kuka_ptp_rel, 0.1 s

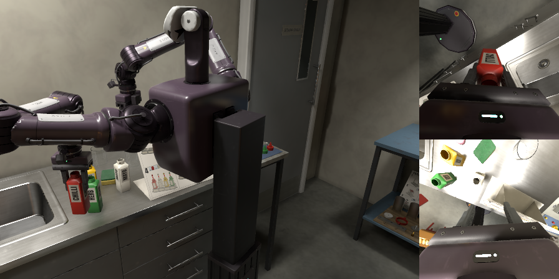R joints 142 11 -130 101 -53 45 -20, 468 -50 319, -1 0 -100, 28 -96 0, 66. L joints 130 72 -127 135 -83 9 100, 339 281 207, 0 0 -100, 76 65 0, 46. Torso joints 872. Base. Camera -537 683 751, 57 -72 -39, -78 -63 1

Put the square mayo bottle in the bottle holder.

R: PTP_REL {A1 -0.14, A2 -2.54, A3 -0.54, A4 -1.99, A5 1.66, A6 1.04, A7 -10.30}
L: PTP_REL {A1 -0.08, A2 -0.03, A3 -0.05, A4 -0.05, A5 0.08, A6 -0.08, A7 -0.03}
L: GRIP(37.9)
